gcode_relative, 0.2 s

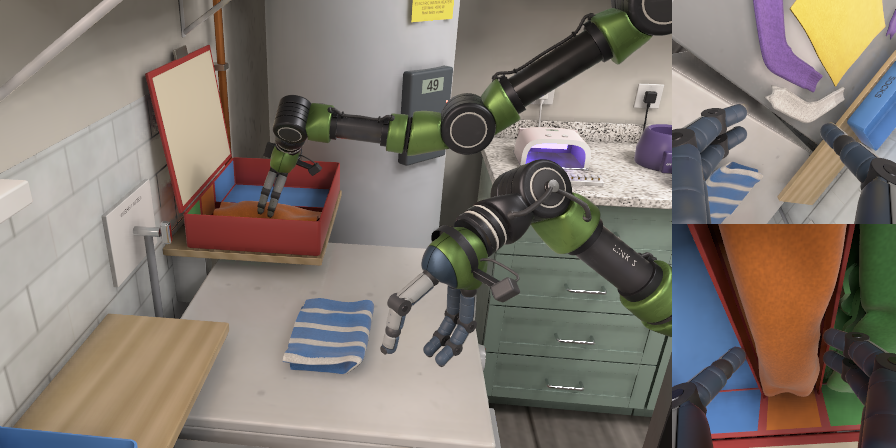R 791 -298 105, 31 1 -95, -2 100 0, 73, tips 0 -45 146, 12 44 147, -12 45 147. L 463 324 194, 36 31 -88, 68 56 47, 69, tips 0 43 145, 12 -42 147, -12 -43 147. Base. Camera 488 916 628, 11 -90 -42, -99 -13 1

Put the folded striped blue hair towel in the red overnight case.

T1 G91 G1 X-0.5 Y-0.2 Z5.2 A0.0 B0.3 C0.0 S79.4
T1 M100 (thumb) 0.0 -2.0 0.0
T1 M100 (index) 0.0 1.8 0.0
T1 M100 (middle) 0.0 2.0 0.0
T2 G91 G1 X0.0 Y0.0 Z0.0 A0.0 B0.0 C0.0 S69.5
